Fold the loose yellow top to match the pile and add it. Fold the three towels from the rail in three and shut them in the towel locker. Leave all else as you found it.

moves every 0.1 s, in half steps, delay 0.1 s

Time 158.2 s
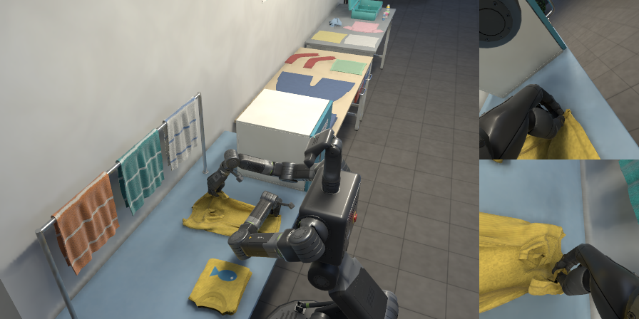C535 R468831639505594534415521452000t512554618i522557626m504561628r487550622l472551609e556806646 L541858626501600504468504405000t514455621i517442625m504443624r487445622l472444609e498808531

L500506494t506468480
L500506494t505467480r500502500
Lt505467479i499526488m501509495l501501500
hold
Li499527488r500501499l500501500
Lt505467479i499527488m501509496
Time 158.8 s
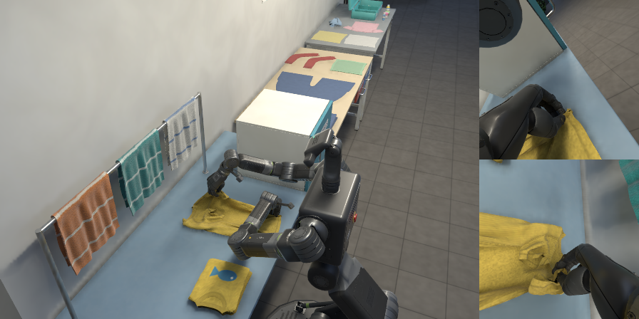C535 R468831639505594534415521452000t512554618i522557626m504561628r487550622l472551609e556806646 L540858626501600504468504405000t516454621i520441626m503446624r487448622l472447609e498808531

Ll500501500
Lr500501500
Lt505466478i499528487m501510495l500501500
hold
R499498499501500499500 L500504494
R494502497 L500500494503498500500t505465478r500501500
R487506496503502500500 L498494493507498498500
R481510494506502500500 L498486490513498495500l500501500
R477514492506502500500 L498480490517498494500
